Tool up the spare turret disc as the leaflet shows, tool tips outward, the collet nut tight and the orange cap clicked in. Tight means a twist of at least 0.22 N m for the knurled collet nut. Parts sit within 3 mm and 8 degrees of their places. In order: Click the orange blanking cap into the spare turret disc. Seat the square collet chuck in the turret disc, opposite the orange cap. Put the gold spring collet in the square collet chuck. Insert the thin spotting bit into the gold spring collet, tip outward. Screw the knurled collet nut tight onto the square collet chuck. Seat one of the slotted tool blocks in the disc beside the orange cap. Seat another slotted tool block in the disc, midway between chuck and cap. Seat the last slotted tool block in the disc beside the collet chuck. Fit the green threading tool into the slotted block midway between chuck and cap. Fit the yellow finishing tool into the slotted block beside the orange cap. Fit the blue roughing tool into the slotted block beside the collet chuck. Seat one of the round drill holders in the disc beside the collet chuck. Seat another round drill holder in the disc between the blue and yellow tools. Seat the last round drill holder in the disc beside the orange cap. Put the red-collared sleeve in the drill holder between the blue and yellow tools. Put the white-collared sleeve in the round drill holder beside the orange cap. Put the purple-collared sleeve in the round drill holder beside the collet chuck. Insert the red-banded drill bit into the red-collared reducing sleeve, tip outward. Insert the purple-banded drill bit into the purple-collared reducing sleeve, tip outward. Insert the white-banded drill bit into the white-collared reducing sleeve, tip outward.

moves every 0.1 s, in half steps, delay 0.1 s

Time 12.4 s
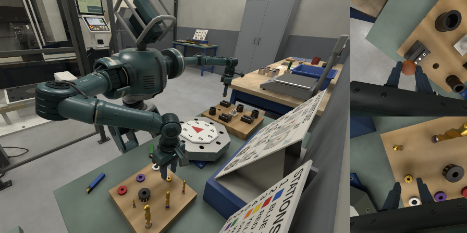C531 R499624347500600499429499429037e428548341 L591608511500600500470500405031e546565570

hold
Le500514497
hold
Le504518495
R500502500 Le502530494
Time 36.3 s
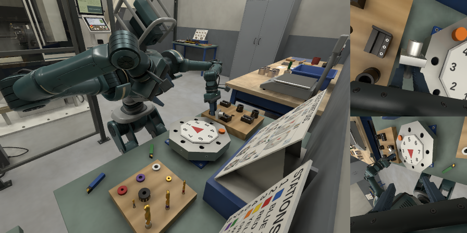C531 R495555371538571559458571443063e406545345 L561611448518595475433493426020e572567533

L486372486494552508500
L483368479491556508500
L480370474488556508500
L474372469485556506500
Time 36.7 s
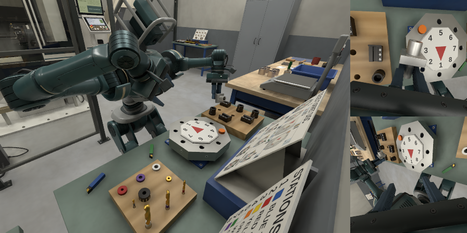C531 R495555371538571559458571443063e406545345 L558584445500594467410485458020e572558533

L466376460481554505500
L460380450479554504500e507460439
L453390440478552503500
L444402429475550503500
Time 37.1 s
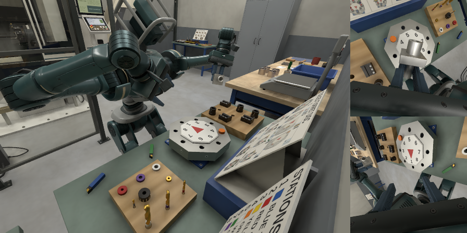C531 R495555371538571559458570443063e406545345 L550558436481589458402479500020e574550523

L441432427475546503500
L445466431476538501500
L454512443476532501500
L462556457474534500500
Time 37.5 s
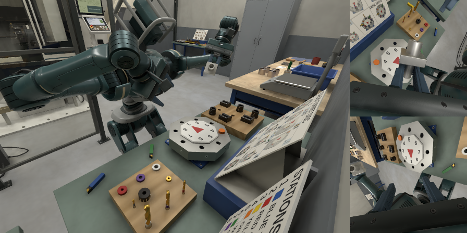C531 R495555371538571559458571443063e406545345 L537547419464580452409482538020e575549503

L476582473473534499500e508572509
L486586486474530500500
L493572497482520501500
L497552500
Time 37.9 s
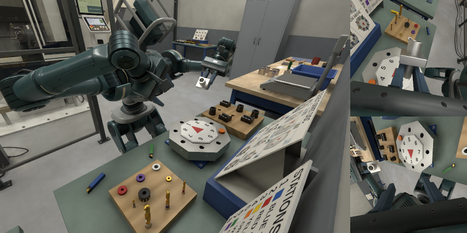C531 R495555371538571559458571443063e406545345 L533563415455572448419491558020e576560505

L499530502497502500500
L499516502
L500508500
hold
